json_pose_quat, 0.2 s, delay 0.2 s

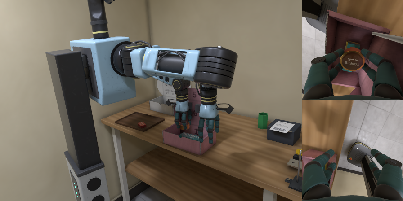R 332 -287 966, 0 0 -100, -87 -50 0, 84, tips 19 -50 131, 19 50 131, -19 50 131, -19 -50 131. L 414 -24 898, 0 0 -100, 87 49 0, 37, tips 19 26 131, 19 -27 131, -19 -28 131, -19 27 131. Base. Camera -290 -918 1410, 48 82 -31, 84 -53 -10
{"right": {"position": [0.332, -0.287, 0.966], "rotation": [0.002, 0.866, -0.501, 0.001], "gripper": 0.084, "thumb": [0.019, -0.050, 0.131], "index": [0.019, 0.050, 0.131], "middle": [-0.019, 0.050, 0.131], "ring": [-0.019, -0.050, 0.131]}, "left": {"position": [0.414, -0.024, 0.898], "rotation": [0.001, 0.504, 0.864, 0.000], "gripper": 0.037, "thumb": [0.019, 0.026, 0.131], "index": [0.019, -0.027, 0.131], "middle": [-0.019, -0.028, 0.131], "ring": [-0.019, 0.027, 0.131]}, "base": [0.000, 0.000, 0.000]}

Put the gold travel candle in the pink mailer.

{"left": {"position": [0.415, -0.023, 0.880], "gripper": 0.023, "thumb": [0.019, 0.019, 0.129], "index": [0.019, -0.014, 0.128], "middle": [-0.019, -0.015, 0.128], "ring": [-0.019, 0.014, 0.128]}}
